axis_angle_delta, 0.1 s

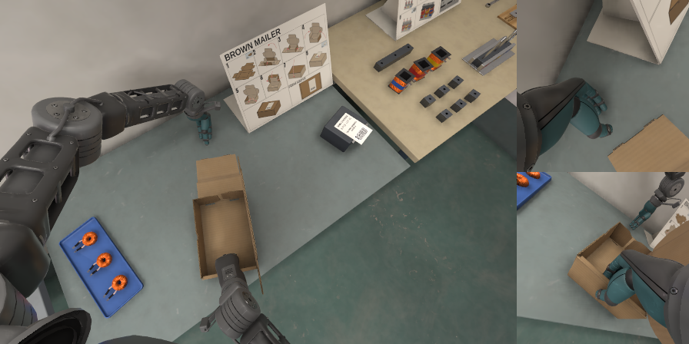R 168 100 831, -5 -7 -100, 68 72 -8, 4, tips 16 37 123, 20 57 124, 4 55 126, -12 52 121. L 540 394 809, -49 -28 -82, -72 -41 57, 30, tips 15 -24 125, 21 -70 126, 4 -69 125, -12 -70 122. Base. Head 26 69. Camera 210 24 1643, 33 16 -93, 44 -90 0

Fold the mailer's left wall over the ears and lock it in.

right position: 0.0 0.0 0.0; rotation: -0.40 0.33 -0.85 0.1; gripper: 0.0; thumb: 0.3 2.7 -1.3; index: 0.0 -1.2 -0.5; middle: 0.1 -1.1 -0.5; ring: 0.1 -0.4 -0.2
left position: 0.0 0.0 0.0; gripper: 3.1; thumb: 0.0 0.0 0.0
base: 0.0 0.0 0.0
